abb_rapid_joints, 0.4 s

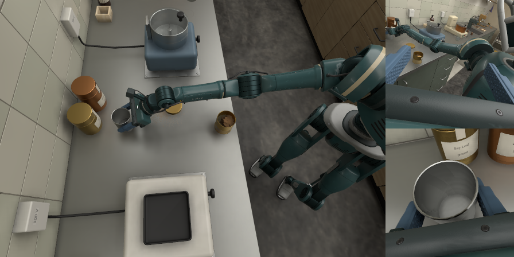R joints 49 49 -3 35 -146 35 0, 590 -759 49, 68 -51 -53, -60 -80 -1, 66. L joints 60 35 -7 114 -47 78 -12, 317 116 427, -22 -97 -7, -97 22 8, 110. Torso joints 402. Camera 697 -363 771, -33 -22 -92, -64 77 5
T_ROB_R: MoveAbsJ [48.7,49.4,-3.0,34.8,-146.3,35.3,-0.3], vmax, fine, tool0;
T_ROB_R: g_MoveTo 65.7;
T_ROB_L: MoveAbsJ [59.8,35.2,-6.8,114.2,-47.1,78.3,-12.3], vmax, fine, tool0;
T_ROB_L: g_MoveTo 110.0;
Set_torso [401.7];

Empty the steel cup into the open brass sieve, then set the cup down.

T_ROB_R: MoveAbsJ [48.6,49.4,-3.0,34.6,-146.2,35.2,-0.4], vmax, fine, tool0;
T_ROB_R: g_MoveTo 101.7;
